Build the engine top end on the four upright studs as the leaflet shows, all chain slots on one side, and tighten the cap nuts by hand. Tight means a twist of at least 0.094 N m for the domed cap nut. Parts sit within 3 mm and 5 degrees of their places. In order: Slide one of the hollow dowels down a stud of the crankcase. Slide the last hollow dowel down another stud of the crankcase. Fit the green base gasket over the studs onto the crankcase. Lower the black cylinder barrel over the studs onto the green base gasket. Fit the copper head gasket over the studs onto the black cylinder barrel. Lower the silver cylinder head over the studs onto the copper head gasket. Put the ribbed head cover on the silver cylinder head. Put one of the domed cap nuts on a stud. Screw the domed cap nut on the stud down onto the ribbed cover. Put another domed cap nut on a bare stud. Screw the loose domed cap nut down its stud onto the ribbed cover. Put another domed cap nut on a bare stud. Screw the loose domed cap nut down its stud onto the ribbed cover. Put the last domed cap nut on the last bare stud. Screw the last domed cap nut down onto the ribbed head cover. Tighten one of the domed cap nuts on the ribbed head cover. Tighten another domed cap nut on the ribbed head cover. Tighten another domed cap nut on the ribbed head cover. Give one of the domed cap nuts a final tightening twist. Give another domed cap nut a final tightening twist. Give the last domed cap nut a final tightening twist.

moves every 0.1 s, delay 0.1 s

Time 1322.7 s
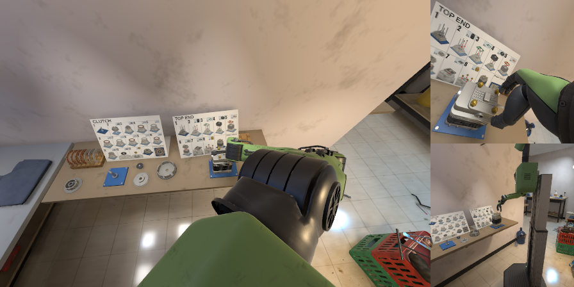C554 R518661353502600506513494599052t515512624i524576625m506582625r490540566e583599301 E451554

Rt500510500i500489500m500488500
Rt500510500i500496500m500488500
Rt500510500i500496500m500495500
Rt500505500m500495500
Rt500504500m500497500
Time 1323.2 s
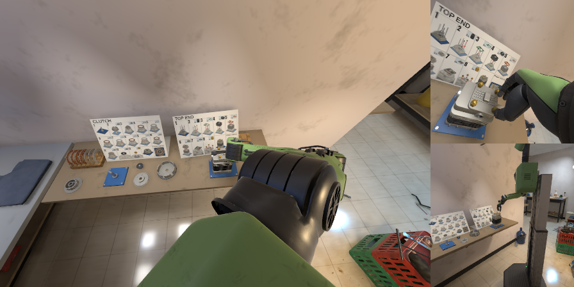C554 R518661353502600506513494599026t515526625i524565625m506567625r490540566e583599301 E451554

Rt500504499i500498500m500497499
Rt501516496i499492498m500492497r500500498
Rt500504499i500498499m500498499r500500501
Rt501511497i499495498m500494498r500500499
Rt500493502i501505501m500504502r500500501
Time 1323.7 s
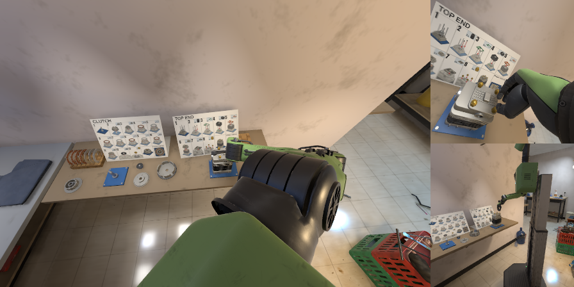C554 R518661353502600506513494599010t515536622i523560624m506561624r490540565e583599301 E451554

hold
Rr500500501
hold
R500501500
R500508500499502501500
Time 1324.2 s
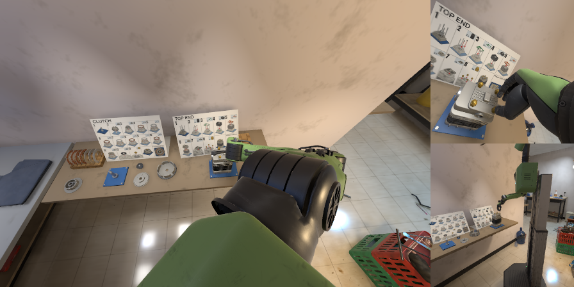C554 R518661353502600506513494599020t515530624i524564625m506564625r490540566e583599301 E451554

R500514500498503501500
R500515500498502501500
R500512500498501501500
R500510500
R500509499499500501500
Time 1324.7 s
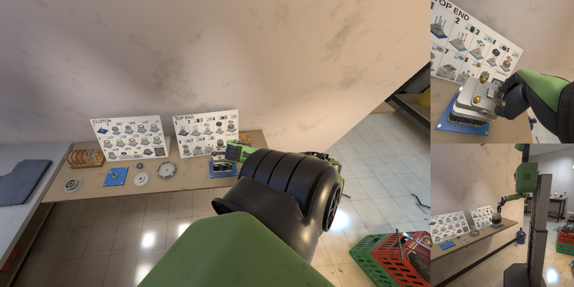C554 R518668352501600502517498599020t515529624i524564625m506564625r490540566e580605297 E451554

hold
hold
R500500500
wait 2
R500500499
hold
R500499499500500499500
hold
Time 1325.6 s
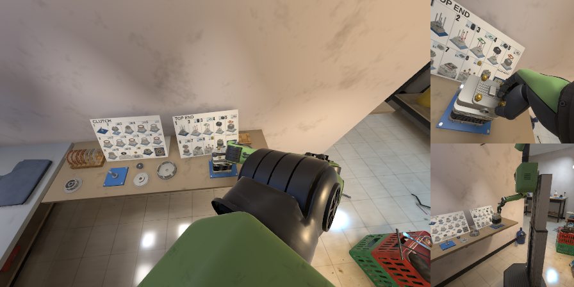C554 R518669352501600501517499599020t515529624i524564625m506565625r490540566e580605296 E451554

hold
hold
Rt500505500i500496500m500495500
hold
Rt500505500i500496500m500494500
Rt500504500i500496500m500495500
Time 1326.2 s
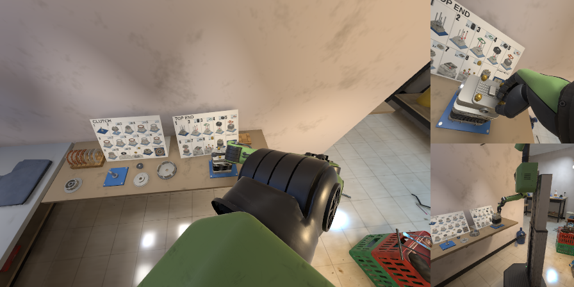C554 R518669352501600501517499599012t515533624i524560625m506560626r490540566e580605296 E451554

Rt500499500i500496500
Rt501518493i498493497m499491495r500500499
Rt504535482i497486493m499483490r500500497
Rt505540478i497485492m498481488
R500500500i498489495r500500497
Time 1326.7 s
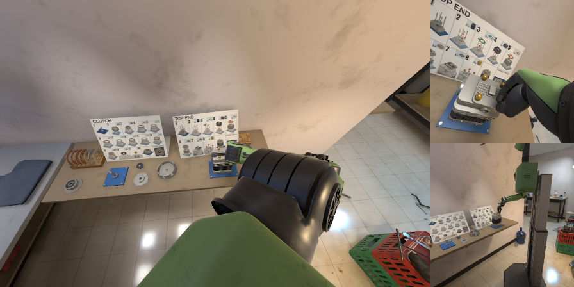C554 R518669352501600501517499599003t516537623i523551622m510558625r490540563e580605297 E451554

Rm494479488r500500497
Rt504536481i498492497m495480489
Rt503532484i498494498m496482491r500500497
Rt502527487i499499500m498484492
R501500502500504501500t500519492i500503501m502488494r500501497
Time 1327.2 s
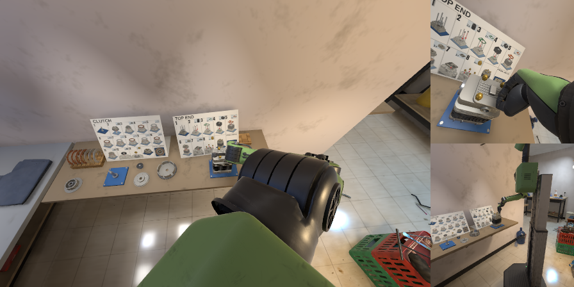C554 R518669352501600501516499599000t518540623i521546621m502557625r490540559e581605297 E451554

R502500502500509502500t499515494
R501500502500513503500t497514494i501503501m500489495r500501498
R501500502500515503500t497513495i501505502m499490495r500501498
R501500502500512502500t497513495
Rt498515494i501504502m500488494r500501499
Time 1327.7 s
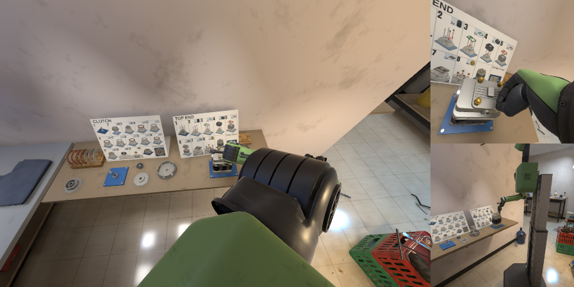C554 R518669352496600501536500593000t516538624i522547620m505558625r490542556e578608296 E451554

Rt499518493i500502502m500487494
Rt500520491i500501500m500486493
hold
Rt499521491i500499500m500485493
Rt499522491m499484493
Rt499511496m499492497
Rt500501500i500501500m499500500
Rt500499500i500503500m500502500
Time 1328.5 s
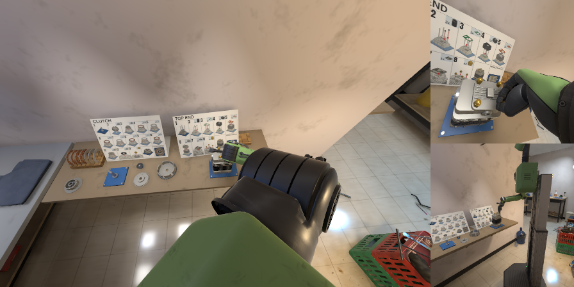C554 R518669352496600501537500593001t516537624i522546621m506558626r490543556e577609296 E451554

Rt500498500i500504500m500503500
Rt500497499i500506500m500504499
Rt500495500i501511503m500505500r500499503
Rt499495500i502517505r500499505
Ri503519506m501502500r500497506
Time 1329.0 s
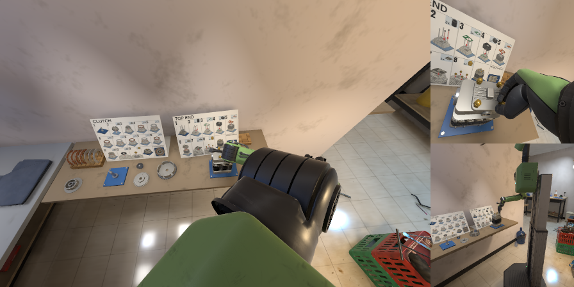C554 R518669352496600501537500593015t516531624i522558623m506564626r490542558e577609295 E451554

Ri502508503r500499506
Ri500501501r500499505
hold
Rr500500502
Ri500499500
Rt500504501i500495500m500495500
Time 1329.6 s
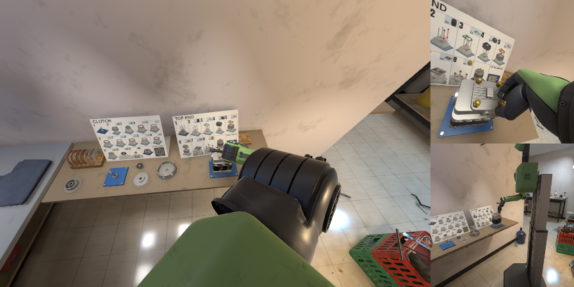C554 R518669352496600501537500593021t515529624i523565625m507565625r490540566e577609295 E451554

hold
Rt500504500i500495500m500495500
Rt500506500i500495500m500495500
Rt501513496i499494498m499494498r500500499
Rt503529487i498486494m499487493r500500497
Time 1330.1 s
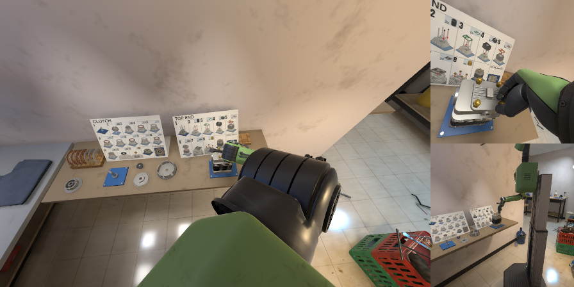C554 R518669352496600501537500593008t515535625i523557625m506558626r490540566e577609296 E451554

Rt505538479i497483492m499482489
Rt504533483i498490495m499484491r500500497
Rt503531484i499494498m501482491r500500497
Ri500498499m504486493
Rt502526486i499498499m502485492r500500497
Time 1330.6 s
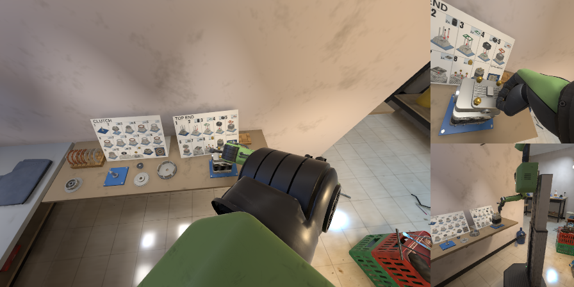C554 R518669352497600501537500593000t518541623i522546620m503558625r490540561e577609296 E451554

Rt501522490i499501500m502487493
Rt500518492i500503501m502489494r500501497
R500501504500503501500t500515494i500504502m503491496
R500501505501509503500t499514494i500504502r500501498
R500501505501513504500t499513495r500501499
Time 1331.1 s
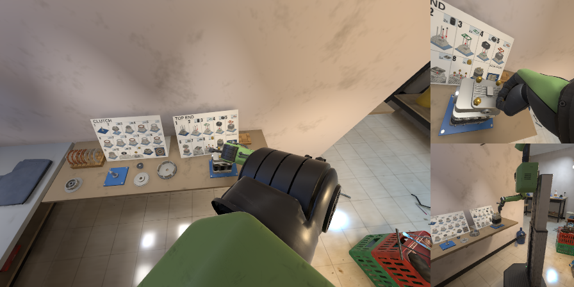C554 R518669352496600501542501591000t517540623i522545620m504560626r490541557e576610296 E451554

R500501505500514503500t500514494i500504502r500501499
R500501505500511502500t500515494m502488495r500501499
Rt501516493i500504502r500501499
Rt502518493m501487495
hold
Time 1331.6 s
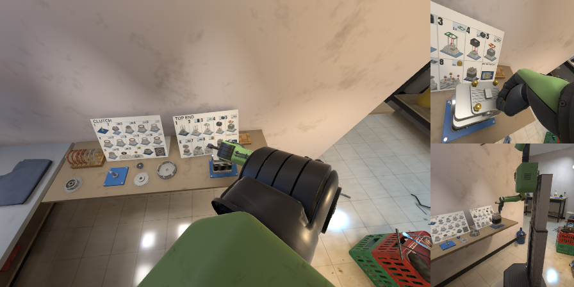C554 R518669352494600501555502583000t516540623i521544620m504560626r490543556e573613296 E451554

hold
Rt501509497i500502501m501493498
Rt500500499i501500500m501500500
Rt501499499i501502500m500501499
Rt501499499i501504500m499503499
Rt502499499i501505501m499504500
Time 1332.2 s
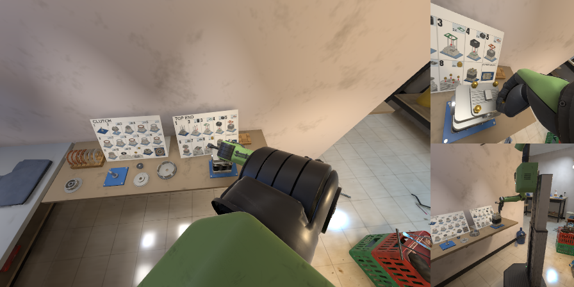C554 R518669352493600502555502583003t515535624i522544619m504561625r490543556e572613295 E451554

Rt501496500i502512503m500505500r500499503
Rt500495501i503517505m502502500r500498506
R501500500i501517505r500498507
Ri500509503r500499506
Rt500499500r500499504
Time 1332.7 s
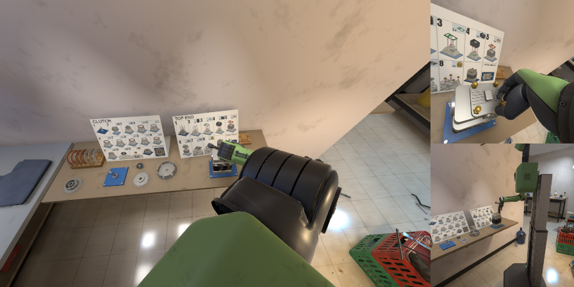C554 R518669352493600502555502583020t515530624i524564625m505565625r490541562e573613295 E451554

Rt500499500m501500500r500500503
hold
Rr500500501
R500498500
R500494500500500498500
R499491501500499497500
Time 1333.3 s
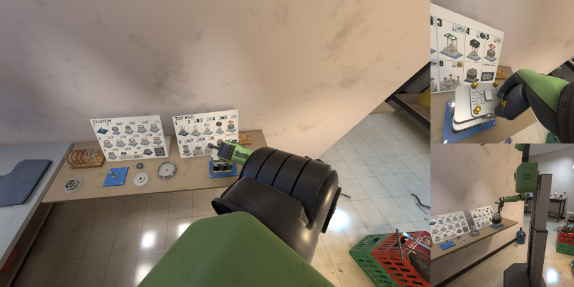C554 R518669352494600502555502583021t515529624i524565625m506565625r490540566e573612295 E451554

R498488501500498497500
R494487504501493497500
R488487509501486497500
R482490513501480497500
R478495516502475497500
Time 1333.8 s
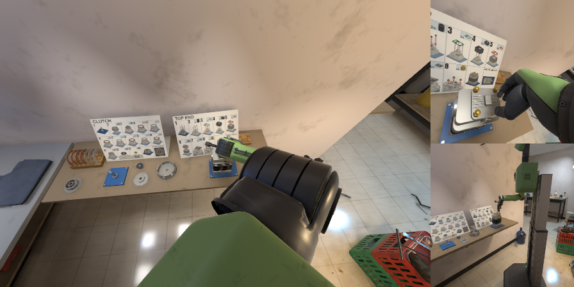C554 R515663355499600503542498591021t515529624i524565625m506565625r490540566e571612299 E451554

R476499517502472496500
R476502517503472496500
R480505514503476497500
R487510509502483499500
R493512505501490500500
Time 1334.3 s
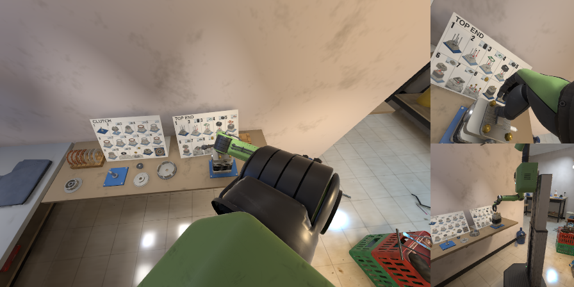C554 R503663364504600507497493600021t515529624i524565625m506565625r490540566e569613300 E451554

R497511502500495501500
R499509501500498501500
R500509500499499500500
R500507500499499500500
R500503500
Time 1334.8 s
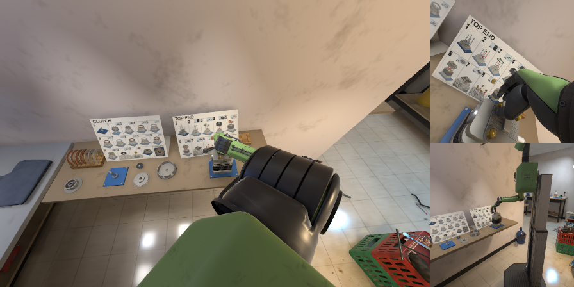C554 R502669365503600507489493599021t515529624i524565625m506565625r490540566e567615298 E451554

hold
hold
hold
R501502500t500504500i500495500m500495500
hold
Ri500495500m500495500
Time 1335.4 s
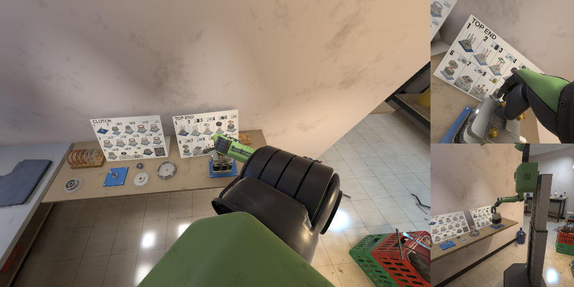C554 R502669364502600507489493599017t514531624i524562625m507563625r490540566e567615298 E451554

R502502502t501503500i500495500m500495500
Rt501504500m500499500
Rm500500499
Rt501504500
Rt502508498i499496499m499493498r500500499
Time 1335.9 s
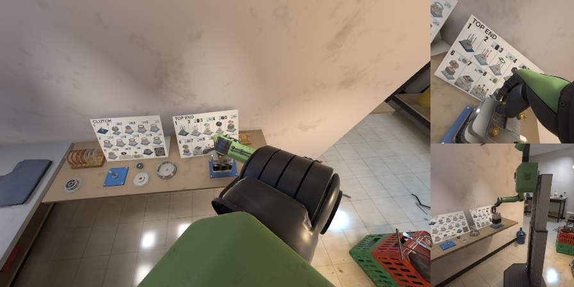C554 R502669364502600507489493599009t514535624i524556625m507561626r490540566e567615298 E451554

Rt503521492i498489496m499486495r500500497
Rt505531484i497484493m499481491
Rt504528486i497489494m499483491r500500497
Rt503526488i498493497m498482492r500500497
Rt502524489i499496498m496483492
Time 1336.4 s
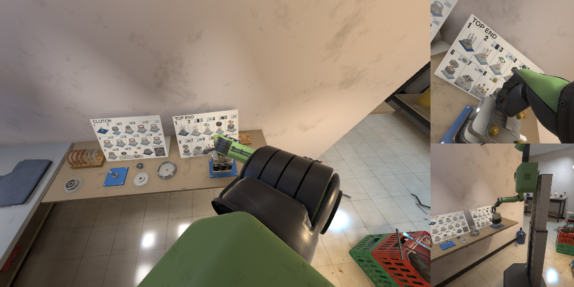C554 R502670364502600507489493599000t516539623i521544620m508560625r490540562e568615298 E451554

Rt501522491i500499500m497484493r500500497
R501501503500501500500t501516493i500502501m498487494
R502501503499506502500t501513496i500504502m501490496r500501497
R502501503498512503500t501510496i501504502m500491496
R502501503497514504500t500509497i501504502m499492497r500501498
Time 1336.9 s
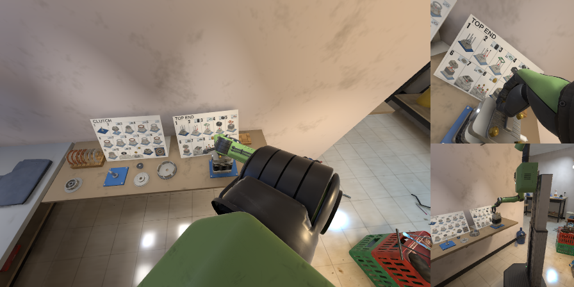C554 R502669364500600506494494600000t515537624i521545622m507559626r490541558e567616298 E451554

R502501503497514504500t500508497i501504502m499493497r500501498
R502501502498509503500t500510497i500502501m500492497
R502501501499504501500t501513496i500499499m500492497r499501499
Rt502515495i499496498
Rm499491496r500501500
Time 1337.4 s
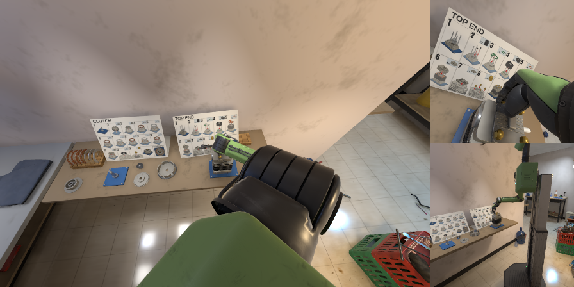C554 R502669365496600504510497599003t515536624i522548623m507558626r490542556e565617298 E451554

Rt501516495
hold
Rt501512496i500498499m499493497
Rt500504499i500499500m500498499
Rt500499500i500501500m500501500
Rt500498500i500503500m500502500
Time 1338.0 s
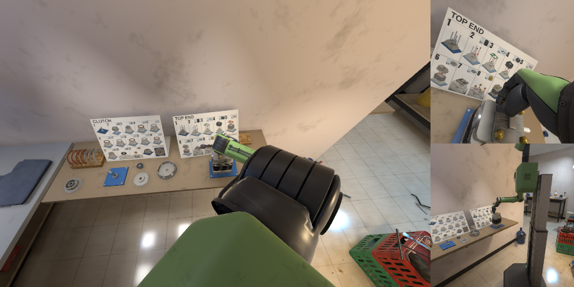C554 R502669365496600504510497599004t515535624i522547623m507559626r490543556e565617299 E451554

Rt500497500i500504500m500503500
Rt500496500i500505501m500504500
Rt500493500i501513502m500504500r500498504
Rt500492500i501514502r500499505
Ri501510502r500499505
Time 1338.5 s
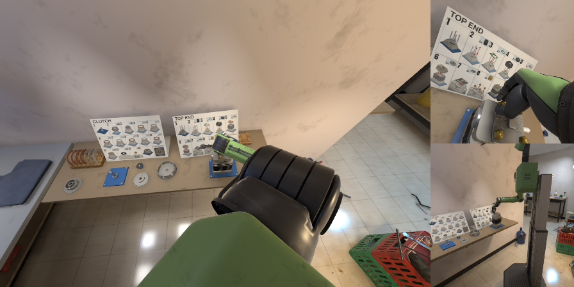C554 R502670365497600503510497599018t515530624i523561624m506564626r490542559e565617298 E451554

Rt499494501r500499506
Rt499495501
Rr500499504
hold
hold
R501500500501495499500t500496501
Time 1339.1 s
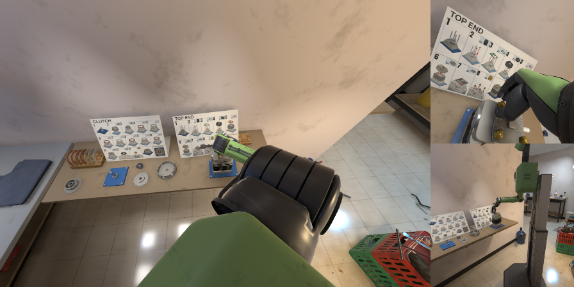C554 R502670365497600503510497599023t515527624i523565625m506565626r490540566e565617298 E451554

R501500499502491499500
R501501499502493499500
Rt499497501
hold
hold
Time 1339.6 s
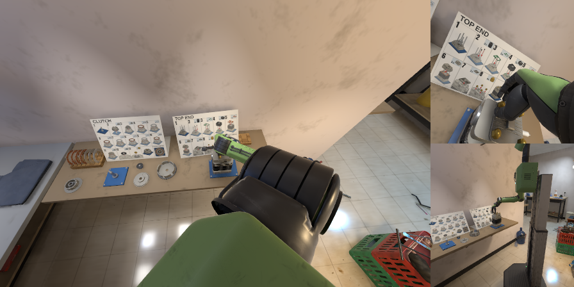C554 R502669364497600505501495600023t515527624i523565625m506565626r490540566e567616298 E451554

R503501501
hold
hold
R503502500t498497501
hold
hold
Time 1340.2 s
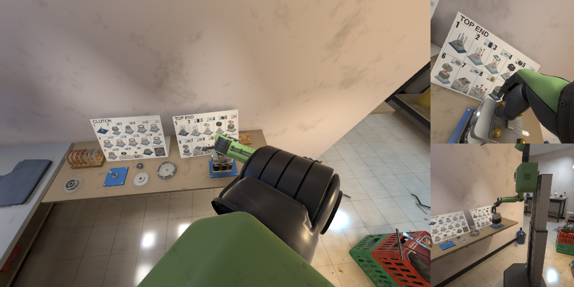C554 R502669364497600506501495600022t516528625i523565625m506565626r490540566e567615298 E451554

hold
R503502502t498497501
R504503503500500499500
Rt498497500
hold
hold
Rt497498500
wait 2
Rt499504500i500495500m500494500
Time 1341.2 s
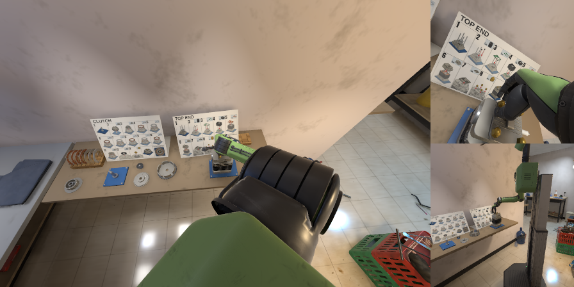C554 R502669364498600505501495600023t515527624i523565625m506565626r490540566e567615299 E451554

R504502503t500505500
Ri500495500m500494500
Rt500505500i500495500m500499499
Rt499505500
Rt499505500
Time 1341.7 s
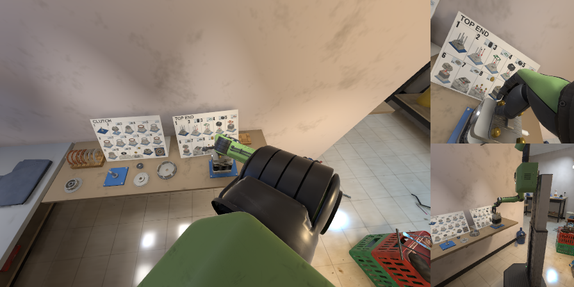C554 R502669364498600505501495600013t516532625i523557626m507561626r490540566e567615298 E451554

Rt499506500
Rt500511497i499495498m499494498r500500499
Rt502523490i498488495m499487494r500500497
Rt504530485i497485493m499483492
Rt502522490i498491496m499488494r500500497
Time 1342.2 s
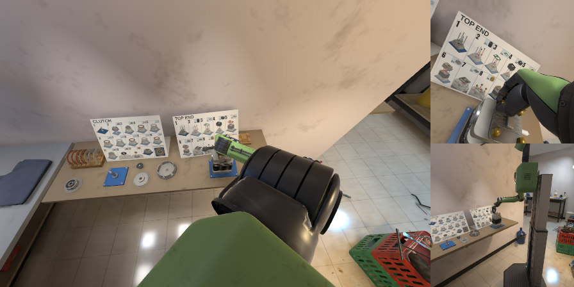C554 R502670364498600505501495600003t516538623i523552624m507559625r490540564e567615298 E451554

Rt503528486i498489495m499485493r500500497
hold
Rt503527487i498490496r500500497
Rt503525488i498493497m498486493
Rt502522490i499498499m498487494r500501497
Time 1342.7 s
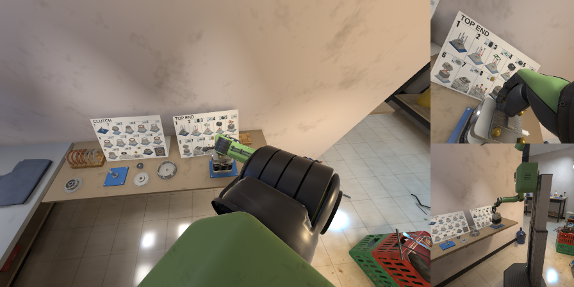C554 R503670364498600506501495600001t515538623i523548623m507559625r490540559e568615298 E451554

Rt502519492i499499499m499488494
Rt502517493i499500500m500489495r500501498
Rt502516494m500490496r500501498
Rt502517493m499490495
Rr500501499
hold
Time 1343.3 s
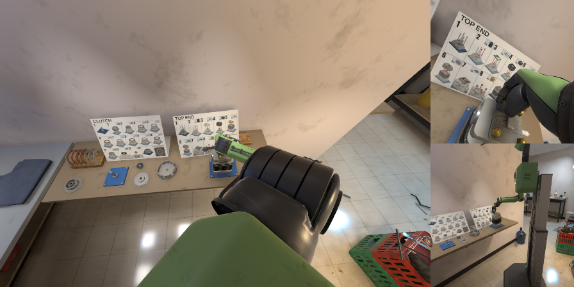C554 R503670364498600506501494600003t515537623i522550623m506559625r490542556e568615298 E451554

Rt502519492i500498499m500490495
R504501502499504501500t502521491i499497498m500489494
R504501503498509502500t502523490i499495498m500487494
R504501503498513504500
R504500503498515504500t503525489m499486493
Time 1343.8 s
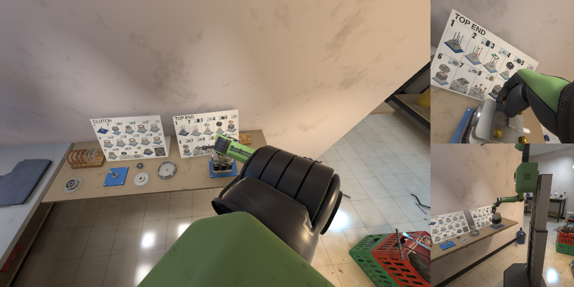C554 R503670365495600504511496599002t515537623i522548623m506559625r490543556e567616299 E451554

R504500503498512503500m499486494
Rt503523491i499498499
Rt503521492i500499500m499487495
R504501502500501500500t502520493i500500501m499488495
Rt502518493i500501500m499490495
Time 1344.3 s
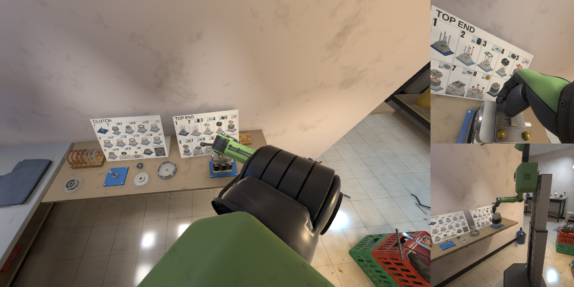C554 R503669365492600503521498598003t514536624i523549624m506558625r490543556e565617299 E451554

Rt502515495i500502501m500491496
Rt502511496i500502500m500493497r500501500
Rt500506498i500499500m500497499
Rt499501500m499500500r500499500
Rt499499500i500499499m500502500r500499500
Rt499499499i500502499m500504500
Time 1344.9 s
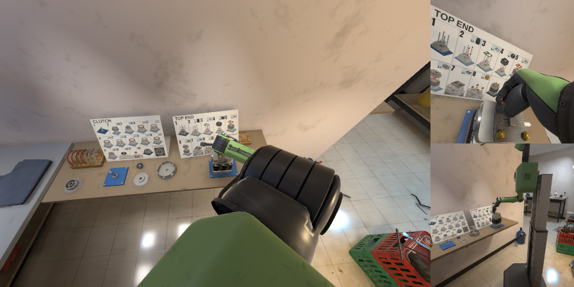C554 R503670365492600503521498598006t515534624i523551625m506558625r490543556e565617299 E451554

Rt499498499i500504499m500505500
Rt499495500i501511501m500507501r500499502
Rt499494500i501513501m500504500r500499505
R500500500t499494501i500509501m500501500r500500507
Rr500499506
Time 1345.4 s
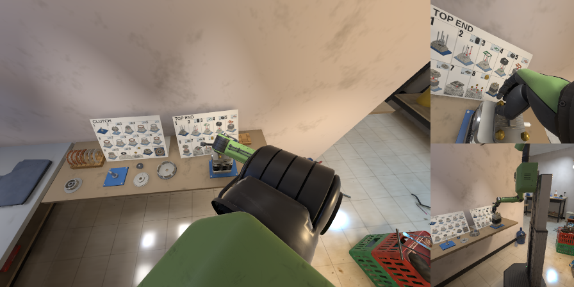C554 R503670365492600503522498598020t515530623i524563625m506566625r490541559e564617299 E451554

Rt500495501r500499505
hold
Rr500500502
Rt500496501r500500501
R500500500501498500500
R498500500502493499500
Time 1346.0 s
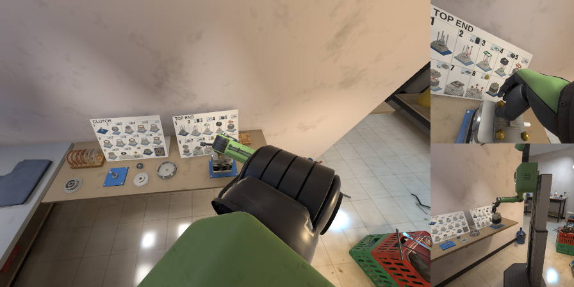C554 R503670365492600503522498598023t514528624i524565625m506565625r490540566e565617299 E451554

R498499499502492499500t501497501
hold
R500500500
Rt500499501
Rt501500501
hold
Rt501500500
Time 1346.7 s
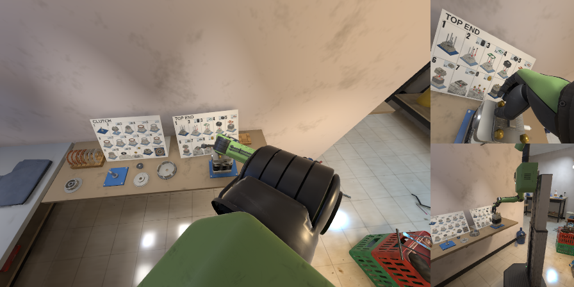C554 R502669364493600504514497599023t515527625i524565625m506565625r490540566e566616298 E451554

Rt500508499i500497500m500496500
hold
Rt500508499i500496500m500496500
Rt500506499i500496500m500496500
Rt500504500m500496500
Rt500499500i500496500m500499500
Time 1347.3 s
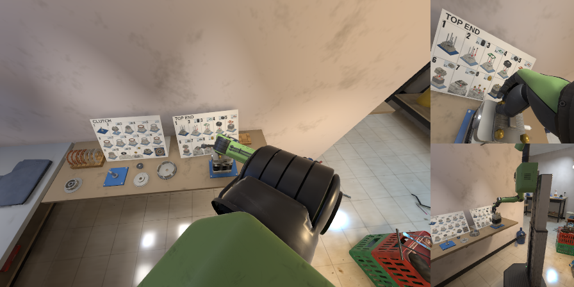C554 R502669364493600504514497599011t515535624i524560625m506560625r490540566e566616298 E451554

Rt501508497i499497499m500496498
Rt503524490i498491496m500489494r500500498
Rt504536482i497486493m499483491r500500497
Rt506541476i497484492m499480489
Rt506542474m499478488r500500497
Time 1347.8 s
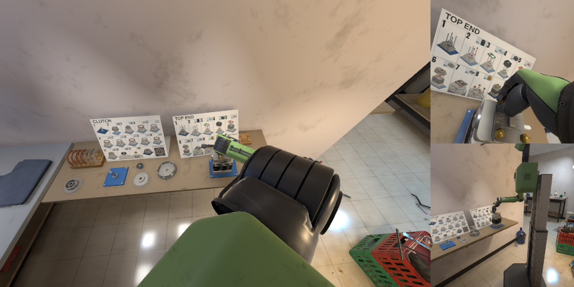C554 R503670364493600504514497599003t516538624i522553622m505558625r490540563e566616298 E451554

Ri499485493r500500497
Rt503539476
R501499497500500500500t499523485m500483490r500500497
Rt497474513i498508504m501505503r500500506
Rt497469516m501507504r500499506
